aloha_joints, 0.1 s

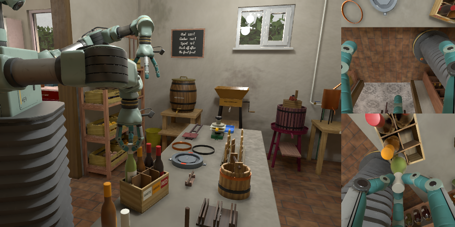R joints 96 23 -103 108 -116 93 -27, 449 -61 230, -1 0 -100, -13 -99 0, 13, tips 0 -14 146, 13 8 146, -12 7 146. L joints 122 39 -106 77 -111 125 -98, 541 286 474, 0 0 -100, 0 -100 0, 142, tips 0 82 147, 71 -41 147, -71 -41 147. Torso joints 411. Base. Camera 428 -874 536, 20 96 -22, 98 -20 2
[2.137, 0.681, -1.849, 1.341, -1.938, 2.186, -1.703, 1.00, 0.000, 0.082, 0.147, 0.071, -0.041, 0.147, -0.071, -0.041, 0.147, 1.674, 0.395, -1.797, 1.877, -2.018, 1.628, -0.465, 0.09, 0.000, -0.014, 0.146, 0.013, 0.008, 0.146, -0.012, 0.007, 0.146, 0.411, 0.000, 0.000, 0.000]

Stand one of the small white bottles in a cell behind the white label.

[2.137, 0.682, -1.849, 1.343, -1.939, 2.186, -1.702, 1.00, 0.000, 0.082, 0.147, 0.071, -0.041, 0.147, -0.071, -0.041, 0.147, 1.624, 0.394, -1.816, 1.871, -2.054, 1.589, -0.444, 0.07, 0.000, 0.006, 0.134, -0.010, -0.007, 0.129, 0.012, -0.009, 0.128, 0.411, 0.000, 0.000, 0.000]
